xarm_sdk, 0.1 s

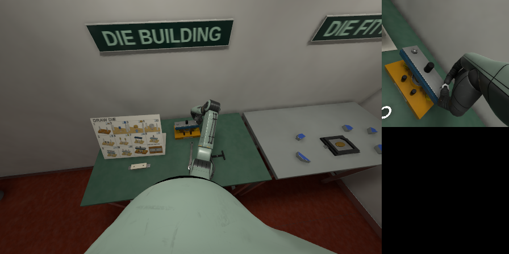R 714 -109 128, 0 0 -100, 90 43 0, 3, tips 22 39 129, 25 69 130, 8 54 77, -13 50 69. Base. Head -6 52. Camera 105 -7 846, 61 -6 -79, -10 -99 0
arm.set_servo_cartesian([713.8, -108.9, 127.8, 180.0, -0.1, 115.3])
arm.set_gripper_position(22)
arm.move_thumb(22.4, 39.1, 128.8)
arm.move_index(24.5, 68.6, 129.7)
arm.move_middle(8.3, 53.7, 77.4)
arm.move_ring(-13.5, 50.4, 69.5)
base.move(0.0, 0.0, 0.0)
head.move(-5.8, 52.1)

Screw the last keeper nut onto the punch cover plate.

arm.set_servo_cartesian([717.1, -133.8, 137.8, 179.9, -0.1, 115.3])
arm.set_gripper_position(0)
arm.move_thumb(22.6, 42.3, 127.4)
arm.move_index(25.3, 66.4, 129.0)
arm.move_middle(8.3, 53.8, 77.4)
arm.move_ring(-13.4, 50.0, 69.8)
